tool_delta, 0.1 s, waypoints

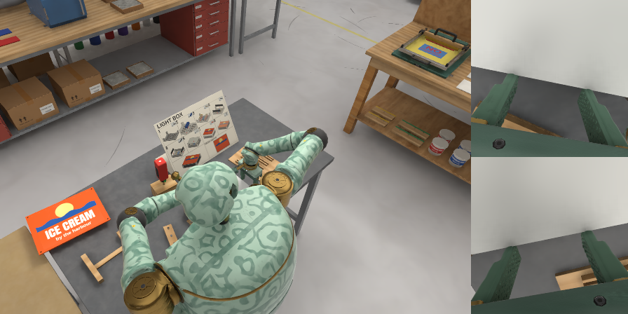R 128 1239 995, 2 100 0, -70 1 71, 67. L -94 1238 776, -1 100 -3, 70 -2 -71, 66. Base. Camera 1305, 4 73 68, 100 -5 0

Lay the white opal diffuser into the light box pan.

R501501498500503501499 L501501497501503500499 B500501500
